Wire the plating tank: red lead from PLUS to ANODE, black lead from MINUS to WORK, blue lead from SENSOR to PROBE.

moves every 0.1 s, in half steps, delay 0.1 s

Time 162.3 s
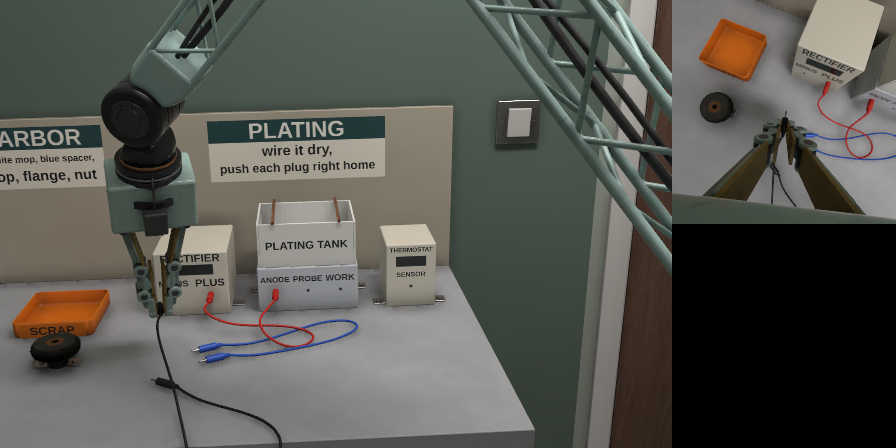C519 R428625526491595530596500527010e519472453

R492528583504532501500
R493528572504522501500
R495528561504512501500
R497526547
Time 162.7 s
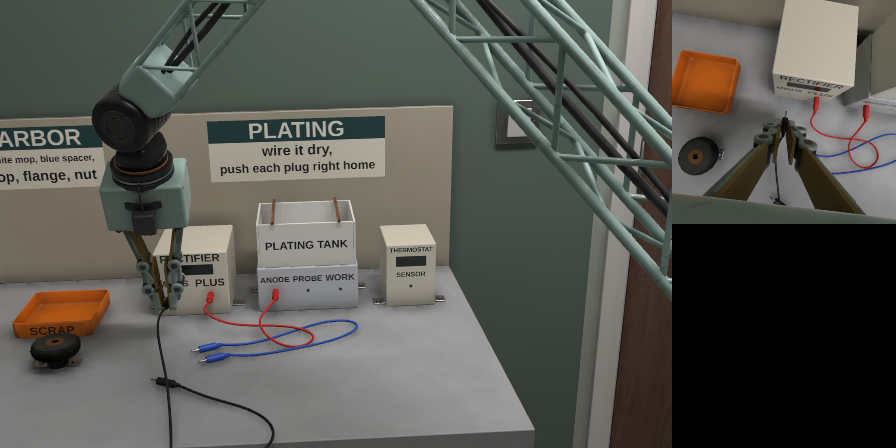C519 R427630542498595532600500506010e512482463

R497522535
R499514522
R500508513
hold
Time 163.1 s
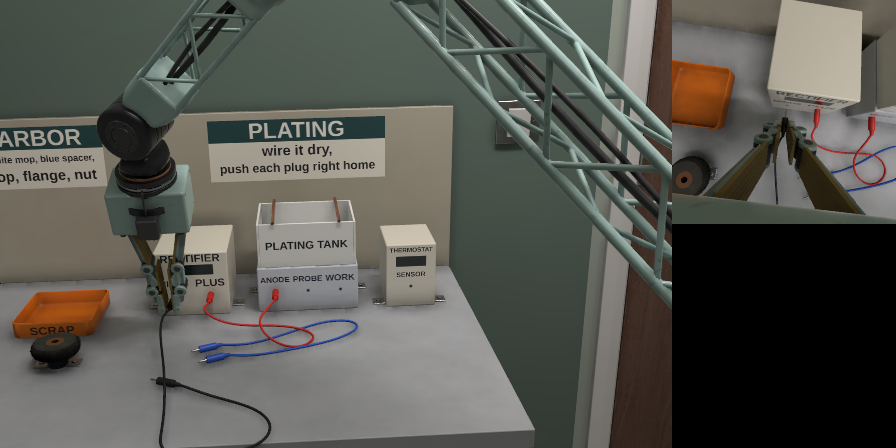C519 R427634549498594533600500506010e510487468

hold
hold
hold
R499502503
R498502507
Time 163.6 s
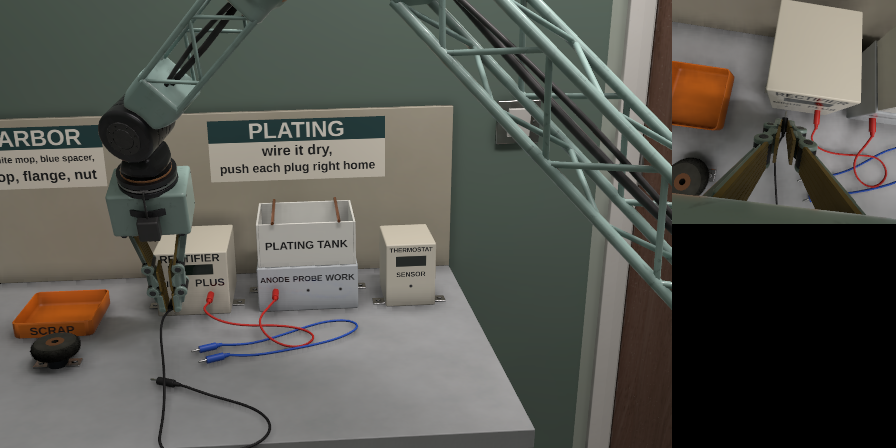C519 R427634549498594533600500506010e510487468

R499502509
R499500511
R498500511
R498500511
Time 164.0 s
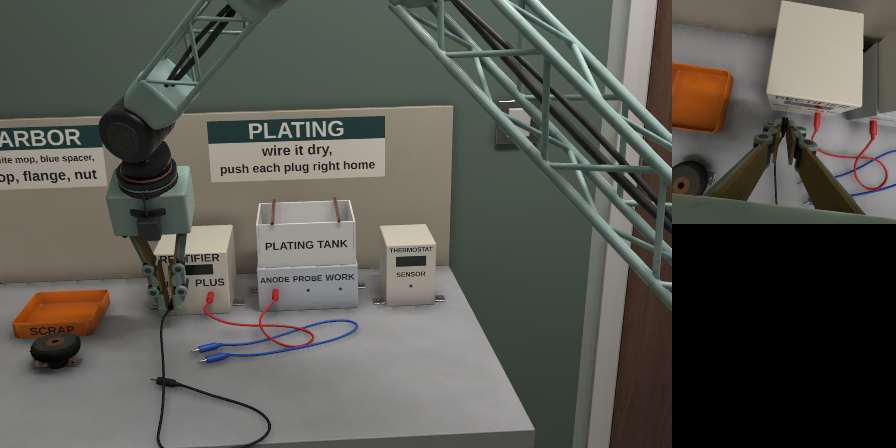C519 R426634551498594533600500506010e509488469

R499500511
R499498511
R499500509
R500500506
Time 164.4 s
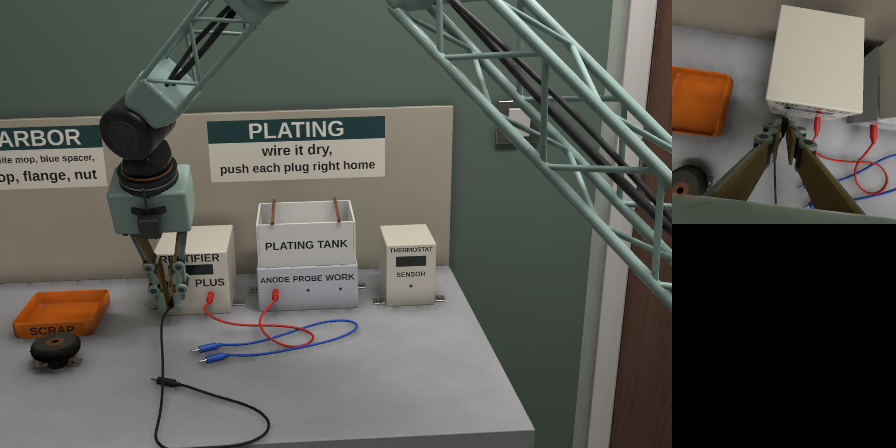C519 R426634552498594533600500506010e509489470

hold
hold
R499500511
R498500520
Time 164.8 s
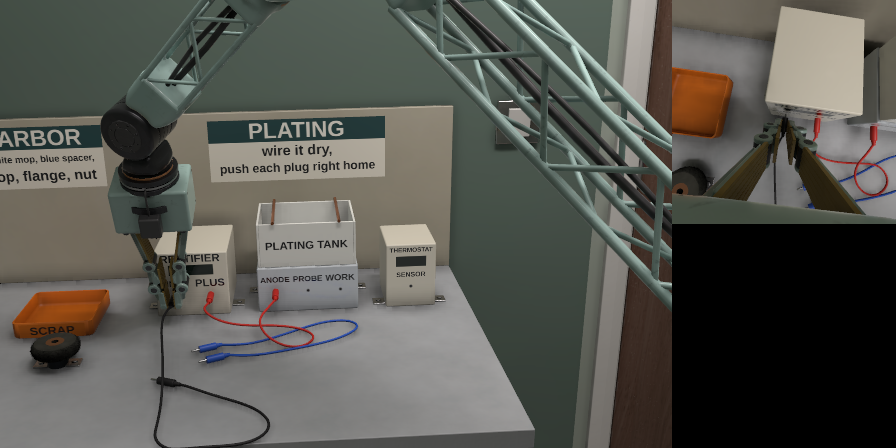C519 R426634553498594533600500506010e509489471

R498500526
R498500530
R499500528
R498500520505500503513
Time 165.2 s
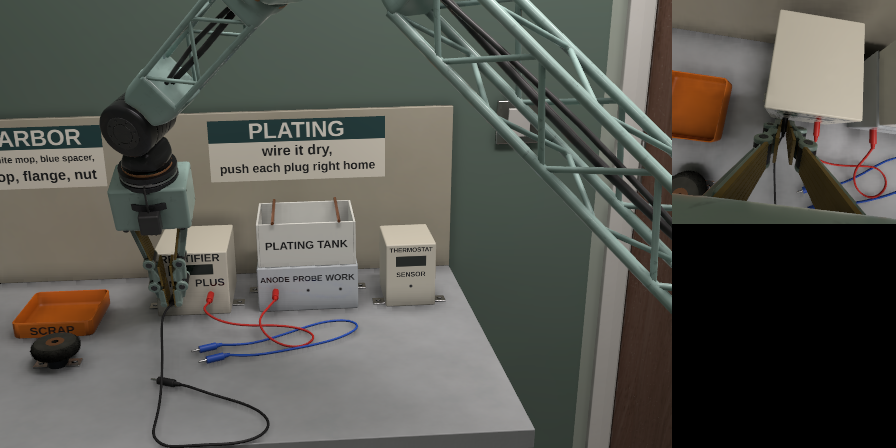C519 R426634555499595531600499506010e509490472

R499502511
R498502501
R501504496
hold
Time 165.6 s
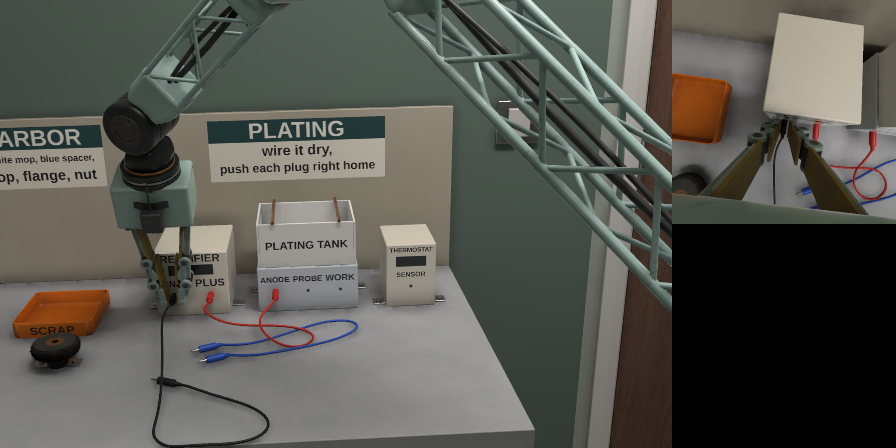C519 R426634556498595532600500505023e509490472

hold
hold
hold
hold
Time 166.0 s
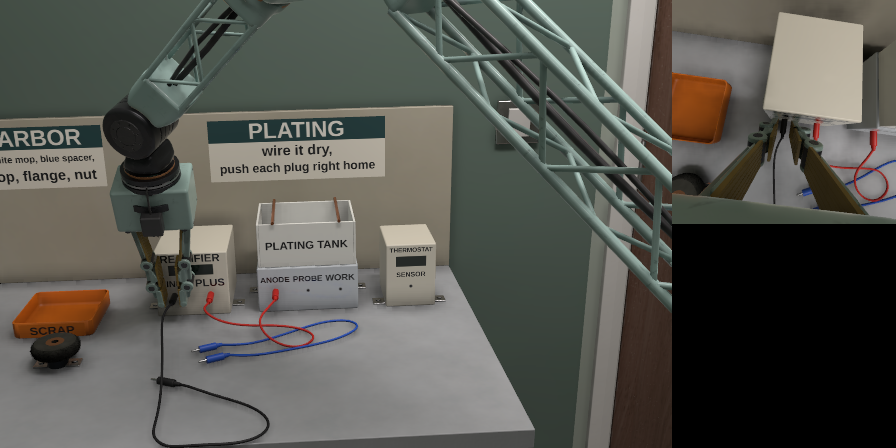C519 R426635556498594533600500505024e509490472

hold
hold
R500478494
R501456483
R504440463500496500500
